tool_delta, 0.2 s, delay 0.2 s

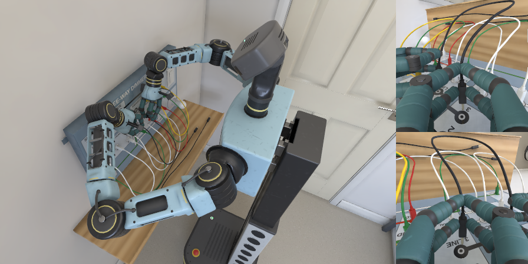R -166 688 716, -15 94 -31, -41 -34 -84, 0, tips 19 -3 132, 19 8 132, -19 12 131, -19 -10 130. L -206 672 644, 27 79 55, -34 62 -71, 0, tips 19 4 132, 19 -7 132, -19 -11 131, -19 12 131. Base. Camera 1016, 3 74 68, 100 -5 0

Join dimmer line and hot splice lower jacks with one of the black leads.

R486496498500501497500t500516492i500477488m500481491r500518491 L488501496500502504500t500485492i500522487m500519490r500481491 B500500500
